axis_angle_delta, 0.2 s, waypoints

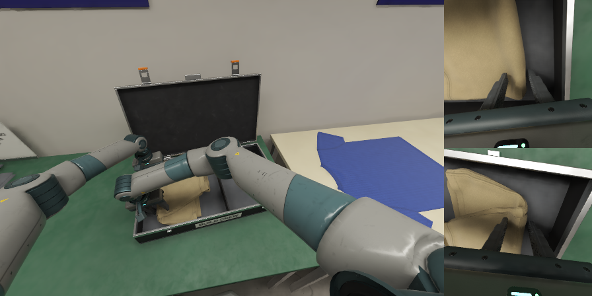R 559 156 32, 17 -17 -97, 1 99 -17, 48. L 734 154 30, 0 -17 -99, 1 99 -17, 48. Base. Head -14 43. Camera 137 -19 752, 71 -18 -68, -25 -97 0

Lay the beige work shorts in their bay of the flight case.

right position: 0.1 0.6 -0.1; rotation: 0.99 0.11 0.00 1.5; gripper: 5.6
left position: 0.1 0.6 -0.1; rotation: 1.00 0.06 0.00 1.8; gripper: 5.6
base: 0.0 0.0 0.0
